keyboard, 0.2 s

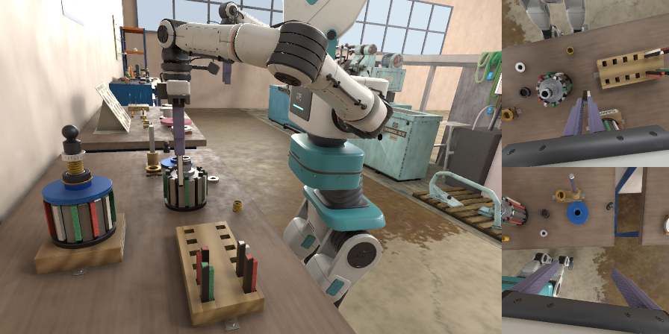R -98 70 1265, 0 100 0, -15 0 99, 128. L -165 210 694, 1 100 0, 28 0 -96, 12. Base. Camera 419, 2 33 94, 100 -6 0

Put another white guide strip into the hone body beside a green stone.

L> a13 r2 w36 e15 x5
